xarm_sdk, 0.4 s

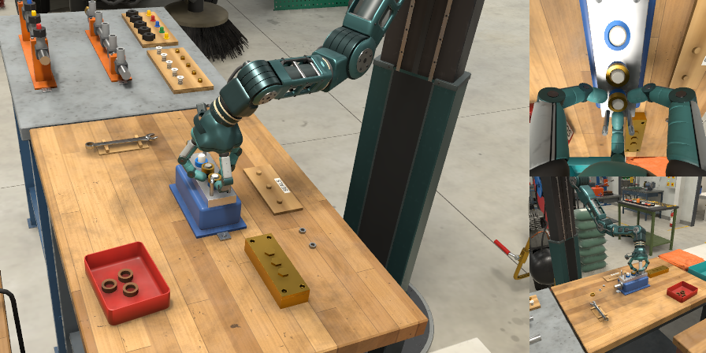R 576 -147 92, 0 0 -100, -47 88 0, 32, tips 0 -25 136, 21 12 136, -20 12 136. Base. Camera 1417 469 807, -72 -43 -55, -56 82 9
arm.set_servo_cartesian([575.6, -146.7, 91.6, 179.8, 0.0, -152.2])
arm.set_gripper_position(183)
arm.move_thumb(0.0, -25.1, 135.7)
arm.move_index(20.9, 12.1, 136.1)
arm.move_middle(-20.2, 11.7, 136.0)
base.move(0.0, 0.0, 0.0)

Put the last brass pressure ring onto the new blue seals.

arm.set_servo_cartesian([575.6, -146.7, 101.6, 179.9, 0.1, -152.2])
arm.set_gripper_position(207)
arm.move_thumb(0.0, -26.0, 136.6)
arm.move_index(22.5, 13.7, 136.1)
arm.move_middle(-22.1, 12.9, 136.0)
